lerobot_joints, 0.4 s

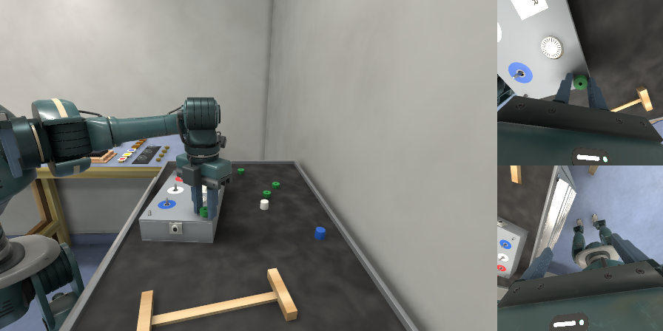R joints 126 7 -81 98 -53 96 -84, 284 51 1300, 0 0 -100, 0 -100 0, 110. L joints 95 80 -79 113 -83 105 -43, 374 387 1158, 0 1 -100, 97 23 0, 29. Torso joints 503. Base. Camera 778 105 1457, -65 66 -37, 70 71 3
{"right_j1.pos": 125.8, "right_j2.pos": 6.7, "right_j3.pos": -81.1, "right_j4.pos": 97.8, "right_j5.pos": -52.7, "right_j6.pos": 96.3, "right_j7.pos": -83.8, "right_grip.pos": 100, "left_j1.pos": 94.8, "left_j2.pos": 80.2, "left_j3.pos": -78.6, "left_j4.pos": 113.1, "left_j5.pos": -83.1, "left_j6.pos": 104.6, "left_j7.pos": -43.2, "left_grip.pos": 26, "t1.pos": 503.2, "forward.pos": 0.0, "left.pos": 0.0, "turn_left.pos": 0.0}

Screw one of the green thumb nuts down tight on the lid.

{"right_j1.pos": 125.8, "right_j2.pos": 6.7, "right_j3.pos": -80.9, "right_j4.pos": 97.6, "right_j5.pos": -52.7, "right_j6.pos": 96.5, "right_j7.pos": -83.9, "right_grip.pos": 100, "left_j1.pos": 98.6, "left_j2.pos": 80.2, "left_j3.pos": -82.7, "left_j4.pos": 112.8, "left_j5.pos": -82.6, "left_j6.pos": 104.0, "left_j7.pos": 10.2, "left_grip.pos": 26, "t1.pos": 502.1, "forward.pos": 0.1, "left.pos": 0.1, "turn_left.pos": 0.0}
